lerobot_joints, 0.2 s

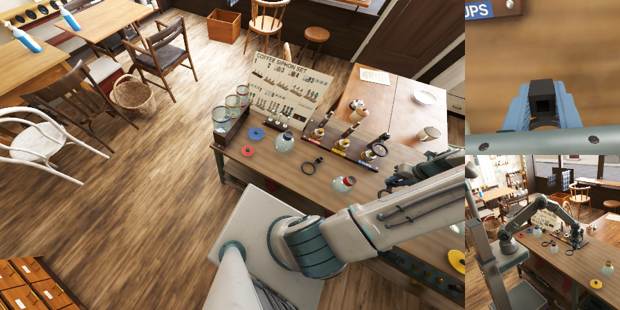R joints 35 48 0 91 0 41 -35, 524 -327 842, 0 -1 -100, 0 -100 1, 24. Torso joints 529. Base. Camera -23 182 1520, 39 23 -89, 52 -86 0
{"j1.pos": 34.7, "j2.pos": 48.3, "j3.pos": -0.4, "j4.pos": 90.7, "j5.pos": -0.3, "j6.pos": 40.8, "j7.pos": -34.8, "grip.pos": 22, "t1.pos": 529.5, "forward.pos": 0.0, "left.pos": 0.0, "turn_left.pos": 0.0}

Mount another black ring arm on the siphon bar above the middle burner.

{"j1.pos": 31.0, "j2.pos": 45.5, "j3.pos": -0.5, "j4.pos": 88.4, "j5.pos": -0.2, "j6.pos": 46.1, "j7.pos": -31.3, "grip.pos": 0, "t1.pos": 529.4, "forward.pos": 0.0, "left.pos": 0.0, "turn_left.pos": 0.0}
